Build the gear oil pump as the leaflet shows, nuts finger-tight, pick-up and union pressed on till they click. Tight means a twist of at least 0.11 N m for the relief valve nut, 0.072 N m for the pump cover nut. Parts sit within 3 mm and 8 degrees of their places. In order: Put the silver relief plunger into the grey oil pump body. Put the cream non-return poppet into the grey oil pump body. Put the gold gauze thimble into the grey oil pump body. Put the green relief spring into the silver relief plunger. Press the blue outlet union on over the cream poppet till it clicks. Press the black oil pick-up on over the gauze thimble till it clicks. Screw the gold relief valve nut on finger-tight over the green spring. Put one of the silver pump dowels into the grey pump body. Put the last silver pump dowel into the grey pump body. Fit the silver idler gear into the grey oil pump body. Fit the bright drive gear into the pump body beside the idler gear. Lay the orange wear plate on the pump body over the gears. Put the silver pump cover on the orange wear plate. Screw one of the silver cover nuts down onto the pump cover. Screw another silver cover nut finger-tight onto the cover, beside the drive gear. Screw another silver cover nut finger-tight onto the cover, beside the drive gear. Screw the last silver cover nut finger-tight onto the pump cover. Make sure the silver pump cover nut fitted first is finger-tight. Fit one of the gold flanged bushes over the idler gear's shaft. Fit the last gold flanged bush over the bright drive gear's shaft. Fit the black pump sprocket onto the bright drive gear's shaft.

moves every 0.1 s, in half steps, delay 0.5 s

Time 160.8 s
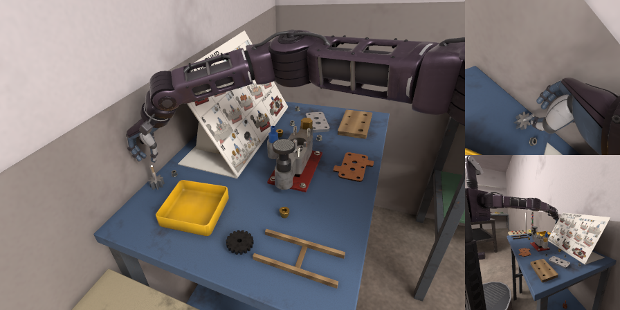C534 R437604407500600500409500541023t513520604i520558605m506554604r492533556l482533550e526549399

R502510508m499510501
R501518510m499510501
R500528507m499510501
R498538503m499510501
R496544502m499510501
R494544501m500510501
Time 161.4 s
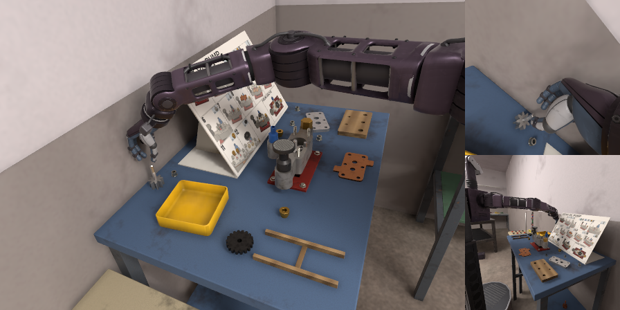C534 R437604407499600500409499541023t513520604i520558605m505554605r492533556l482533550e525549399

R494544498m500511501
R494536498
R494526498
R494516498m501511501
hold
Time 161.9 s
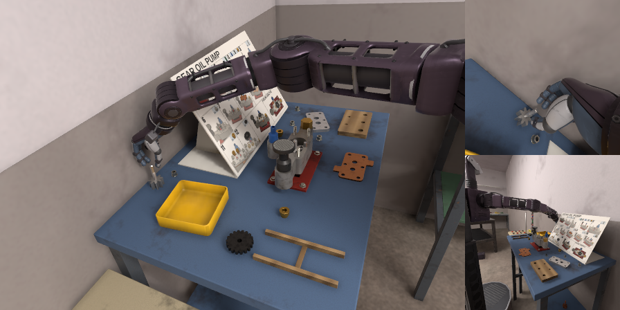C534 R438610408499600501409498542024t513520604i520558605m505556605r492533556l482533550e525552399

hold
Rt500504500i500495500m501500501
Rm500496500
Rt500504500i500495500m500494499
Rt500503500i500495500m500494499
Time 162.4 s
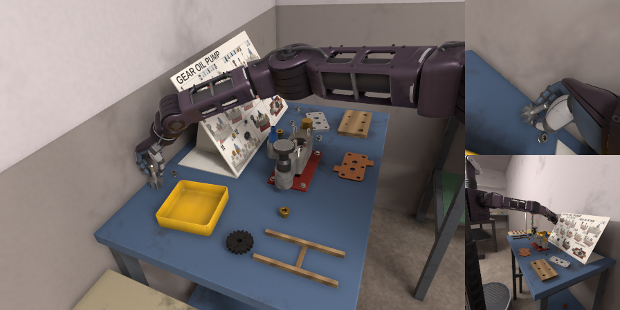C534 R438616408498600501409498542025t513520604i520558605m505557605r492533556l482533550e525555397

R501500496t500503500i500495500m500496500
Rt500503500i500495500m500497501
Rt500504500i500495500m500496500
R503498495500500500500t500504500i500495500m500495500
Rt500504500i500494500m500495500
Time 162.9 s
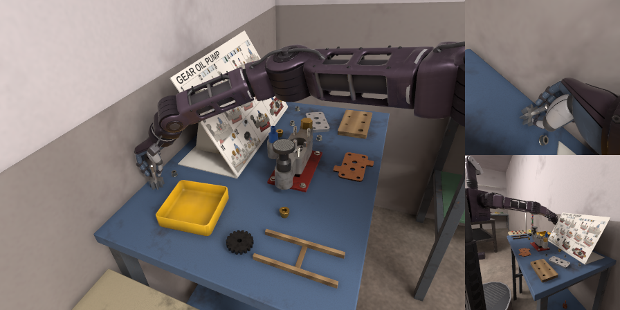C534 R437617409499600500409499542015t513524604i520553605m505550605r492533556l482533550e524555397

Rt500502499i500499499m500499499
Rt500504498i499499498m500499498r500500498l500500498
Rt500505498m500498498
Rr500500497l501500498
Rl501500498
